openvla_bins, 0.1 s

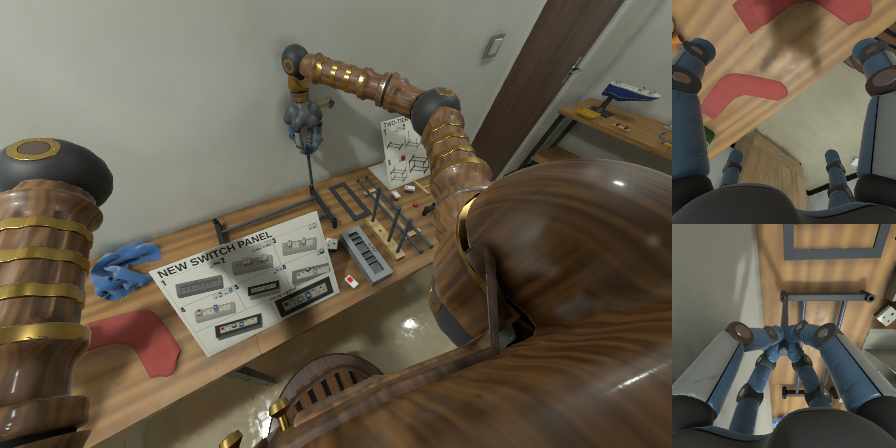R -110 -289 861, 1 61 79, -29 76 -58, 6, tips 0 -13 178, 13 0 178, 0 12 178, -13 0 178. L -711 256 312, 0 62 78, 85 -41 33, 195, tips 0 110 179, 110 0 179, 0 -110 179, -110 0 179. Base. Head -32 51. Camera 1537, 0 -62 -78

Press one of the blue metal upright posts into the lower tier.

127 127 128 128 128 128 0 128 128 128 128 128 128 128 128 128 128 128 128 128 128 128 128 128 128 255 128 128 128 128 128 128 128 128 128 128 128 128 128 128 128 128 128
